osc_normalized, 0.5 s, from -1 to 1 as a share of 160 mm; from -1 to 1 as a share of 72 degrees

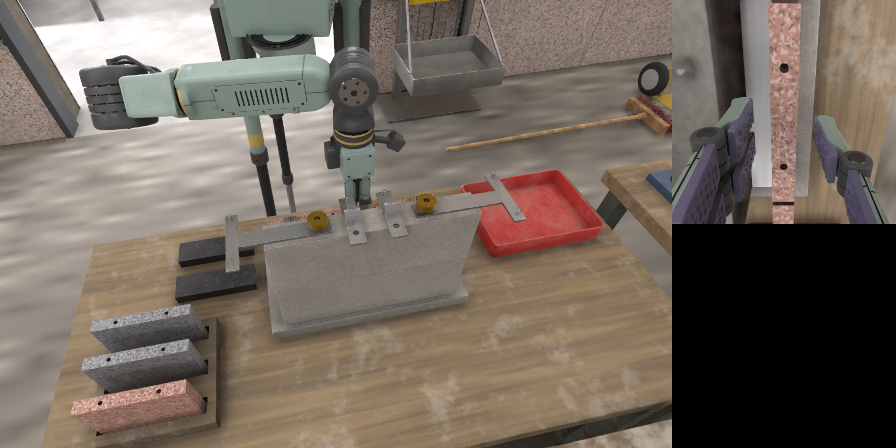R 502 161 170, 0 0 -100, -96 -27 0, 42. Base. Camera 1032 190 711, -66 -8 -75, -8 100 -4

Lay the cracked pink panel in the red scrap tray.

[0.002, 0.000, -0.165, 0.000, 0.000, 0.000, 0.30, 0.000, 0.000, 0.000]
